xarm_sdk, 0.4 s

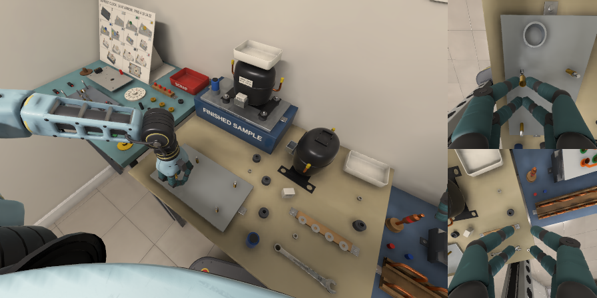R 315 -388 1035, 0 1 -100, -62 -79 -1, 24, tips 19 -20 131, 19 20 131, -19 20 131, -19 -20 131. L 351 212 873, 0 0 -100, 92 -39 0, 6, tips 19 11 131, 19 -11 131, -19 -6 131, -19 6 131. Base. Camera 124 16 1380, 58 13 -80, 22 -97 0
right.set_servo_cartesian([315.3, -388.5, 1034.9, -179.7, 0.2, -38.0])
right.set_gripper_position(183)
right.move_thumb(18.6, -19.9, 130.9)
right.move_index(18.6, 20.3, 130.8)
right.move_middle(-18.6, 20.0, 130.8)
right.move_ring(-18.6, -20.0, 131.3)
left.set_servo_cartesian([350.9, 212.2, 872.7, -179.9, 0.2, 67.2])
left.set_gripper_position(42)
left.move_thumb(18.6, 11.1, 130.9)
left.move_index(18.6, -10.7, 131.2)
left.move_middle(-18.6, -5.8, 130.8)
left.move_ring(-18.6, 6.0, 130.7)
base.move(0.0, 0.0, 0.0)

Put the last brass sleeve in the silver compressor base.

right.set_servo_cartesian([315.0, -388.2, 1035.1, -179.7, 0.2, -38.0])
right.set_gripper_position(181)
right.move_thumb(18.5, -19.6, 130.8)
right.move_index(18.6, 20.9, 131.0)
right.move_middle(-18.6, 19.9, 130.8)
right.move_ring(-18.6, -19.7, 131.4)
left.set_servo_cartesian([349.6, 215.0, 862.7, -179.8, 0.1, 67.2])
left.set_gripper_position(0)
left.move_thumb(18.6, 4.5, 128.9)
left.move_index(18.6, -0.9, 126.7)
left.move_middle(-18.6, 3.8, 127.1)
left.move_ring(-18.6, -2.9, 127.0)
